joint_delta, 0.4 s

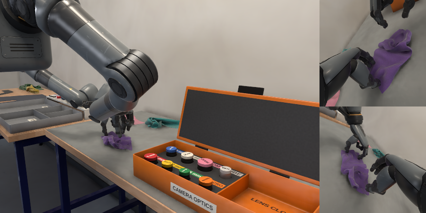R joints 23 55 -79 119 -18 -45 77, 418 -45 77, 17 10 -98, 85 49 20, 42, tips 17 18 124, 26 76 124, 6 76 125, -13 40 67. L joints 28 56 -75 107 18 -30 41, 469 108 18, 2 -1 -100, -73 68 -2, 51, tips 17 -13 124, 27 -80 124, 6 -80 125, -13 -40 67. Torso joints 820. Camera -159 -885 397, 67 71 -21, 73 -68 0

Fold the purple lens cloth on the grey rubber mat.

R479428491498504347542493t500503500i500498500m500497499r500500499 L499500500500499501500499t501499499i500500500m500501499r500500500
